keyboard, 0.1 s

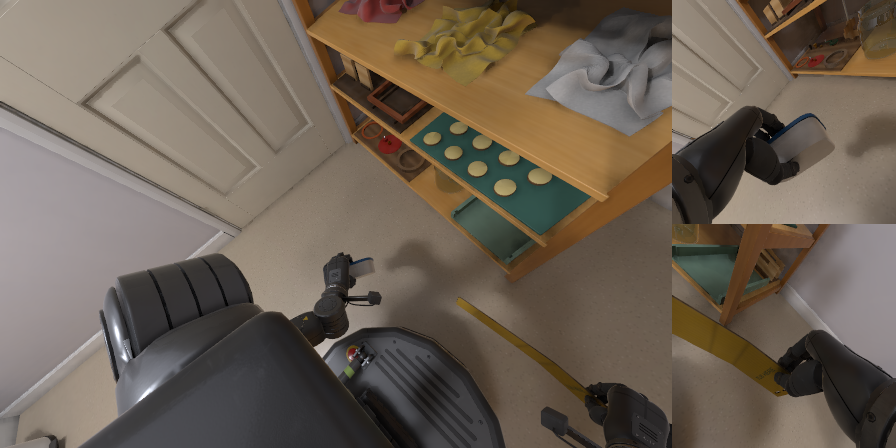R 265 691 -115, 1 100 1, 69 -1 72, 0, tips 16 39 124, 22 52 126, 4 51 125, -12 49 122, -27 49 108. L -219 704 172, -2 98 19, 15 20 -97, 40, tips 16 -17 125, 21 -73 126, 4 -72 125, -13 -70 122, -28 -69 109. Base. Head 47 45. Camera 1010, -32 85 41, 93 36 0

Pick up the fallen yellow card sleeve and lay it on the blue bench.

R> r12 L> r12 x15
